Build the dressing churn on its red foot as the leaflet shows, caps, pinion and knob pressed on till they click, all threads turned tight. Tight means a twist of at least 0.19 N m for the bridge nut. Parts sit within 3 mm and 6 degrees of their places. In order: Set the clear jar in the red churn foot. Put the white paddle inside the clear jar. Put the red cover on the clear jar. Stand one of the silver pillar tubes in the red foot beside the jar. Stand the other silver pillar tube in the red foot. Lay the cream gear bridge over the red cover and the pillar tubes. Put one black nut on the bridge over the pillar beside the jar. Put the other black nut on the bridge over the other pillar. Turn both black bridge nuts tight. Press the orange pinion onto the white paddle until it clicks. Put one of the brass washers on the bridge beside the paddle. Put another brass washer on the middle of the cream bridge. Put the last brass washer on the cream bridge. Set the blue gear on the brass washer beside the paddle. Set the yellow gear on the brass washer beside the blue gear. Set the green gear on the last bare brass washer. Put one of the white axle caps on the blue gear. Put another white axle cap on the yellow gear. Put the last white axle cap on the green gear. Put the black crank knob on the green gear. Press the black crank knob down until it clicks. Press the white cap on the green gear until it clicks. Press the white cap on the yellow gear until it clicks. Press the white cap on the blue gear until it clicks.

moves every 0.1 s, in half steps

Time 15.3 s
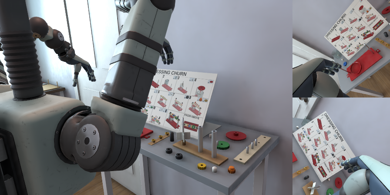C516 R509532462499600499558501582081t513490603i518589604m503590605r489590602e503487375 L433547482500600501442501419080t513510603i518411604m503411605r489410602e355505455

R501498497 L501498497
hold
Li501500500r500509501
Lm501500500r500536496
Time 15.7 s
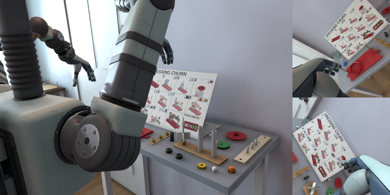C516 R509532462499600499558501582081t513490603i518589604m503590605r489590602e503487375 L433547482500600500442501419080t513510603i518411604m503411605r489415603e355505455

R499500496 Li502500500m502500500r502554473
Lr502545457
Lr502521462
Lr501504480
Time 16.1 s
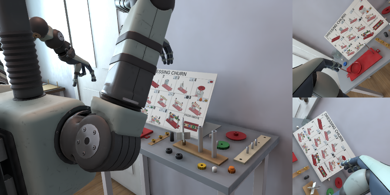C516 R508532462499600499558501582081t513490603i518589604m503590605r489590602e503487375 L433547482500600500442501419080t513510603i520411604m505411605r491467562e355505455

hold
Lr500500496
Lr500499496 B502502500
B508508502
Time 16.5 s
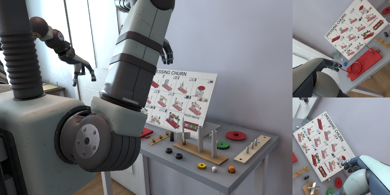C516 R508532462499600499558501582081t513490603i518589604m503590605r489590602e503487376 L433547482500600501442501419080t513511603i520411604m505411605r492466556e354505456

B516516503
B524524504
B531531506
B538538507
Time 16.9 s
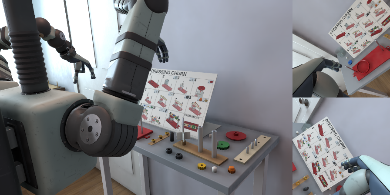C516 R505532479499600499557501582081t513490603i518589604m503590605r489590602e501488390 L429547498500600501443501418080t513511603i520411604m505411605r492466555e351504468

B542542508
B544544508
B546546509
B546547509
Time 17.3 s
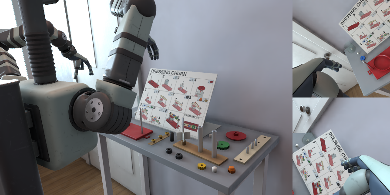C516 R497532509499600499554501584081t513490603i518589604m503590605r489590602e495487419 L420547526500600500445501416080t513511603i520411604m505411605r492466555e344505493

L499498496 B545546509
B543543508
B539539507
B533533506
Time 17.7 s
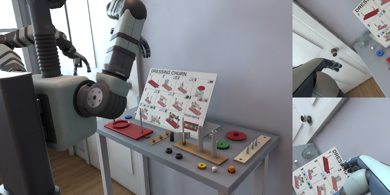C516 R489532534499600499553501585081t513490603i518589604m503590605r489590602e489487446 L413547549501600500447500415080t513511603i520411604m505411605r492466555e336505517

B527527505
B520520504
B513512503
hold
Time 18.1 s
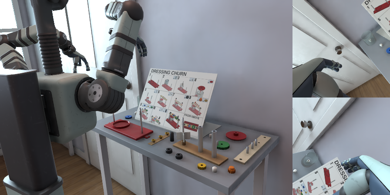C516 R485532547499600499552501586081t513490603i518589604m503590605r489590602e486487460 L408547562501600500448501415080t513511603i520411604m505411605r492466555e332504529

hold
hold
hold
hold
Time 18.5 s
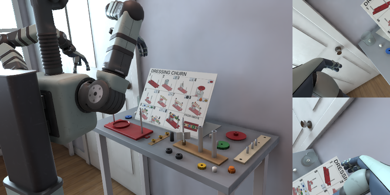C516 R486532546499600499552501586081t513490603i518589604m503590605r489590602e486487460 L409546561500600501448501415080t513511603i520411604m505411605r492466555e332504529

hold
hold
hold
hold
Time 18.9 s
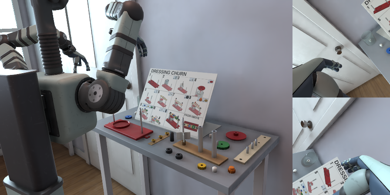C516 R485532547499600499552501586081t513490603i518589604m503590605r489590602e486487461 L408547562500600500448501415080t513511603i520411604m505411605r492466555e332505529

hold
R514506481500490500500 L523510506500504500500
R532516465500478500500 L547522517500508500500
R551524447500468500500 L573532523500510500500
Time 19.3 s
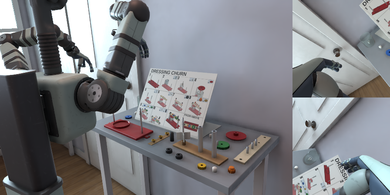C516 R489534542500600499542501591081t513490603i518589604m503590605r489590602e492488456 L415550564501600500445500417080t513511603i520411604m505411605r492466555e336504531

R561528433500460500500 L591538526502514499500
R564530424500456500500 L600542532502516499500
R563530422500454500500 L600544535502516499500
R563532425500452500500 L601546536503516498500
